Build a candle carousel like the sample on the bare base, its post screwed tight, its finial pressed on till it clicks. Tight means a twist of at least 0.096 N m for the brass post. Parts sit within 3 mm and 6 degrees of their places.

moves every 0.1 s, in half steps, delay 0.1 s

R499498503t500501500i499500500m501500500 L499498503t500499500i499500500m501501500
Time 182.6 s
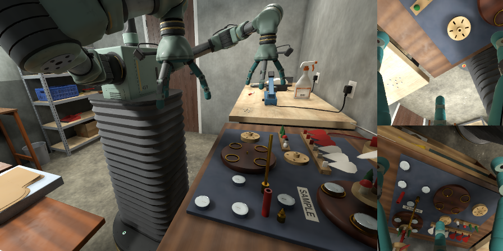C520 R491522367500600500547500588142t500418647i571541647m429541647e440486324 L577525432500600500453500412142t500582647i571459647m429459647e553473498

R500498504500490500500t500509500i492496500m508496500 L499498507500490500500t500491500i492505500m508505500
R504500507500476500500t500512500i490494500m510494500 L500496513500474500500t500488500i490506500m510506500
R505500511500450500500t500511500i491494500m509494500 L500496518500446500500t500489500i490506500m510505500
R506500513500424500500t500508499i491495499m509495499 L501496520500420500500t500492500i491505500m509505500
R505498511500404500500t500506500i491495500m509495500 L501496520500398500500t500494500i490506500m510505500
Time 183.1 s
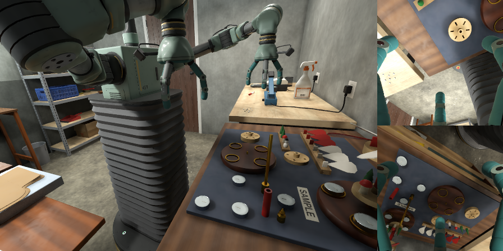C520 R491523368500600500532500595123t500431647i560535647m440535647e441486324 L577525434500600500469500405123t500569647i560465647m440465647e553473500

R504498509500392500500t500505500i491495500m509495500 L501496520500386500500t500495500i490506500m510506500
R504498507499386498500t500506500i490494500m510494500 L500496518500380500500t500495500i490505500m509506500
R504500507499384498500t500507500i490494500m510494500 L498496519500378500500t500493500i490506500m510506500
R504500507499382498500t500508500i490494500m510494500 L500496518499378498500t500492500i490506500m510506500
R504500509500382500500t500508500i490494500m510494500 L500496518500378500500t500492500i490506500m510506500
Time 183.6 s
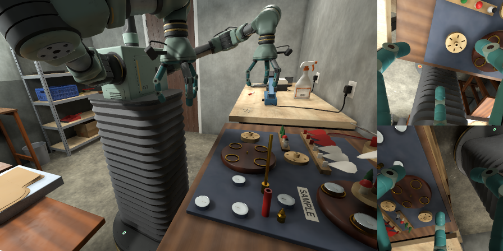C520 R493523369500600500456500590094t500441647i546526647m454526647e441482325 L578525437500600500548500412094t500560647i545474647m454474647e554475503

R504498509500382500500t500508500i490494500m510494500 L500496518500380500500t500492500i490506500m510506500e506524508
R504498509500384500500t500508500i490494500m510494500 L500496518500384500500t500491500i490506500m511506500
R504498507500384500500t500508500i489494500m511494500 L501496520500400500500t500491500i489506500m511506500
R504500507500382500500t500511500i489494500m511494500 L501496520500424500500t500489500i489506500m511506500
R504500507500382500500t500512500i489494500m511494500 L500496518500452500500t500488500i489506500m511506500
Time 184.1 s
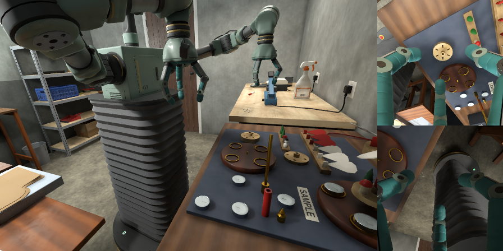C520 R494523370500600500404500528063t500453647i531518647m469518647e441478326 L578524441500600500597500474062t500547647i531482647m469482647e555479506

R504500507500382500500t500512500i493496500m509495500 L498496510500476500500t500488500i489506500m511506500
R504500507499382498500t500512500i495497500m505497500 L498496505500490500500t500487500i495503500m505503500
R504498507499382498500t500513500i496498500m503498500 Lt500487499i495503499m505503499
R504500507500382500500t500501499i497498499m503498499 Li498501499m502501499
R504498507500384500500t500510496i485491493m515491493 Lt500491497i486508494m514508494
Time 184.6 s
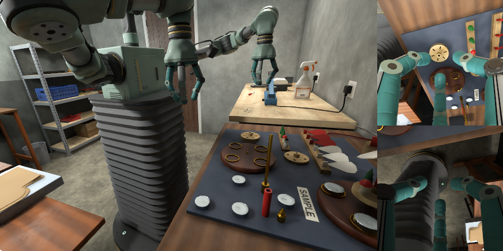C520 R495524372500600500416500446035t500472647i521512647m479512647e441475327 L579524442500600500599500490032t500527647i520489647m480489647e555479508

R504500509500386500500t500505500i499499500m501500500 Lt500497500i499501500m501501500
R504500509500390500500t500510498i490494496m509494496 Lt500493498i491505496m509505496
R504500509500406500500t500517493i482490489m517490489 Lt500483493i483510489m517510489
R507500510500428500500t500501500i501500500m499500500 Lt500499500i499500500m501500500
R506500508500454500500t500494503i511507505m489507505 Lt500505503i510494505m490494505
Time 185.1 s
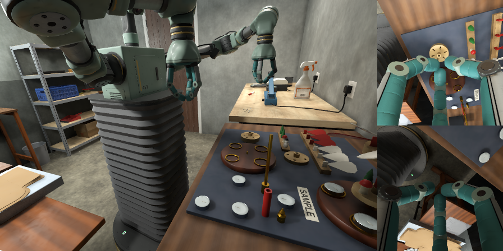C520 R496524373500600500476500403002t500487642i506503640m494503640e442472329 L579524442500600500599500490001t500512642i506497640m494497640e555479508

Rm487509507 Li512492506
R499498503
hold
hold
Ri501500500
hold
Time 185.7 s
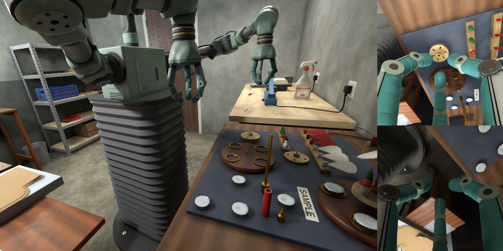C520 R497524374500600500491500400030t500477646i520512647m481511647e443471329 L579524442500600500599500490026t500521647i518490646m482489647e555479508

R497496504 L496496502
L495496503
hold
R496496502
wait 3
B500500499
B501500493
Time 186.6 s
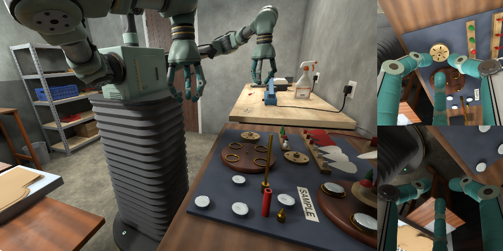C520 R497524374500600500491500400030t500477646i520512647m481511647e443471329 L578524442500600500599500490026t500521647i518490646m482489647e555479508

B503501482
B506502469
B508502458
B510502447
B511503438
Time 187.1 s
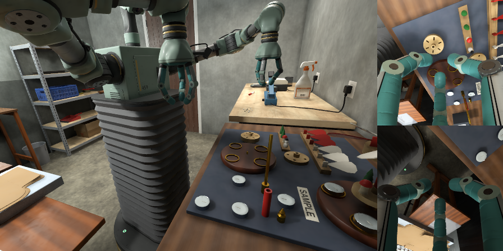C520 R491524367500600500481500402030t500477646i520512647m481511647e435471328 L578524428500600500598500480026t500521647i518490646m482489647e560479497

B513504430
B514504424
B515503420
B515503419
B515503419
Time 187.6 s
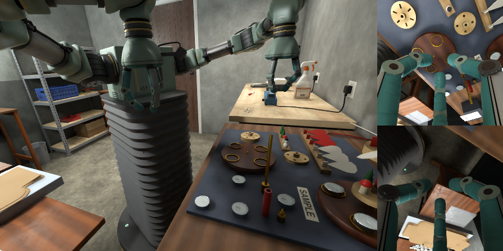C520 R470524353500600500456500410030t500477646i520512647m481511647e407471330 L571524388500600500589500455026t500521647i518490646m482489647e571479462

B514503421
B513503425
B512503431
B511503439
B510503449
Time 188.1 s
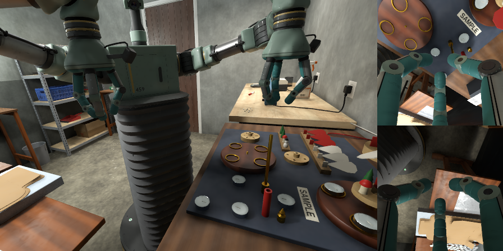C520 R446524344500600500434500425030t500477646i520512647m481511647e378471339 L552524352500600500574500433026t500521647i518490646m482489647e572479422

B508502460
B505502471
B503501483
hold
hold
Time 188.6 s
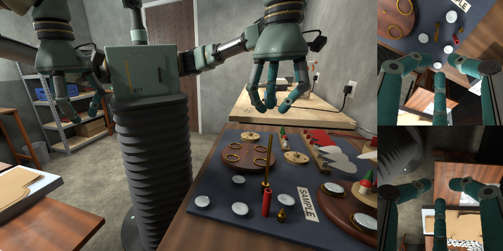C520 R436524342500600500426500433030t500477646i520512647m481511647e366471346 L542524338500600500566500425026t500521647i518490646m482489647e569479402

hold
L501498502
hold
hold
hold
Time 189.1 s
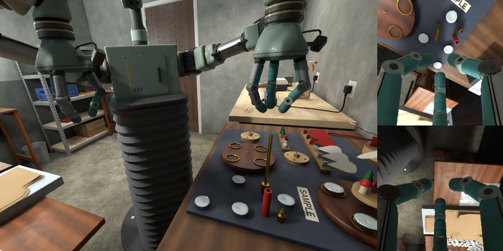C520 R436524343500600500426500433030t500477646i520512647m481511647e366471346 L542524338500600500566500425026t500521647i518490646m482489647e569479402

hold
L507518510
L514542515
L518574518
L516594514
L510612511
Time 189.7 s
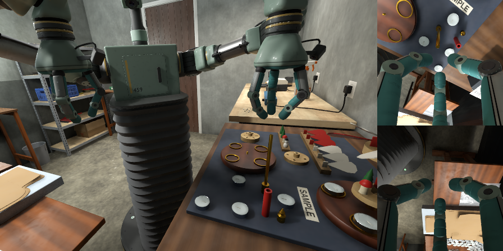C520 R436524343500600500426500433030t500477646i520512647m481511647e366471346 L544530340500600500566500425026t500521647i518490646m482489647e572483404

L504620507
L500610504
L499590503
L499568503
L499552503
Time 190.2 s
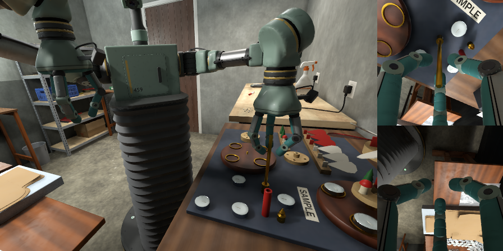C520 R436524343500600500426500433030t500477646i520512647m481511647e366471346 L545553341500600500566500425026t500521647i518490646m482489647e575498405

L499532503
hold
hold
Lt500496500i497502500m504502500
Lt500495500i496502500m504503500
